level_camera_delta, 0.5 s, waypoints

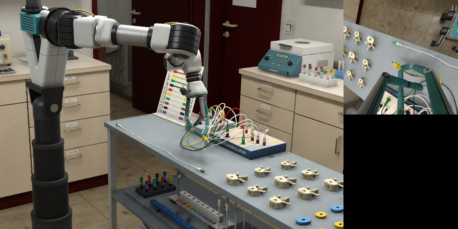R 129 652 1944, 17 94 -28, -37 33 87, 33, tips 0 53 154, 7 3 198, -7 4 198. Base. Camera 763, 0 28 96, 100 -2 0

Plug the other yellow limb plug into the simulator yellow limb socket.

R611431542556537515485t500500500i490499497m510499497 B500500500
